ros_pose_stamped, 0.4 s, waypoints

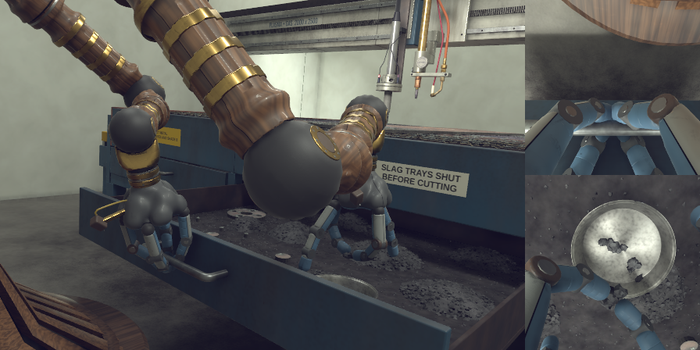R 565 -390 103, 0 0 -100, 26 97 0, 15, tips 0 -17 162, 115 0 177, 0 17 161, -119 0 176. L 310 -119 61, 30 0 -95, -68 71 -21, 1, tips 0 10 175, 7 -2 176, -2 -11 177, -11 -1 177. Camera -198 -849 386, 72 68 -15, 69 -72 7
right_pose: {position: {x: 0.5648, y: -0.3899, z: 0.1032}, orientation: {x: 0.129, y: 0.992, z: 0.000, w: 0.001}}
right_gripper: {position: 0.0151}
right_thumb: {thumb_x: 0.0000, thumb_y: -0.0174, thumb_z: 0.1620}
right_index: {index_x: 0.1153, index_y: 0.0000, index_z: 0.1767}
right_middle: {middle_x: 0.0001, middle_y: 0.0173, middle_z: 0.1613}
right_ring: {ring_x: -0.1193, ring_y: -0.0001, ring_z: 0.1760}
left_pose: {position: {x: 0.3097, y: -0.1190, z: 0.0607}, orientation: {x: -0.379, y: 0.913, z: -0.058, w: 0.139}}
left_gripper: {position: 0.0006}
left_thumb: {thumb_x: 0.0000, thumb_y: 0.0096, thumb_z: 0.1748}
left_index: {index_x: 0.0071, index_y: -0.0015, index_z: 0.1759}
left_middle: {middle_x: -0.0021, middle_y: -0.0107, middle_z: 0.1774}
left_ring: {ring_x: -0.0112, ring_y: -0.0008, ring_z: 0.1772}

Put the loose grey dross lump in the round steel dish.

right_pose: {position: {x: 0.5648, y: -0.3888, z: 0.0793}, orientation: {x: 0.128, y: 0.992, z: -0.001, w: 0.000}}
right_gripper: {position: 0.0007}
right_thumb: {thumb_x: 0.0000, thumb_y: -0.0148, thumb_z: 0.1603}
right_index: {index_x: 0.1161, index_y: 0.0000, index_z: 0.1766}
right_middle: {middle_x: 0.0000, middle_y: 0.0135, middle_z: 0.1589}
right_ring: {ring_x: -0.1192, ring_y: -0.0002, ring_z: 0.1761}
left_pose: {position: {x: 0.3039, y: -0.1198, z: 0.0652}, orientation: {x: -0.378, y: 0.914, z: -0.058, w: 0.138}}
left_gripper: {position: 0.0000}
left_thumb: {thumb_x: 0.0000, thumb_y: -0.0129, thumb_z: 0.1580}
left_index: {index_x: -0.0294, index_y: 0.0001, index_z: 0.1440}
left_middle: {middle_x: 0.0001, middle_y: 0.0291, middle_z: 0.1435}
left_ring: {ring_x: 0.0283, ring_y: 0.0003, ring_z: 0.1434}
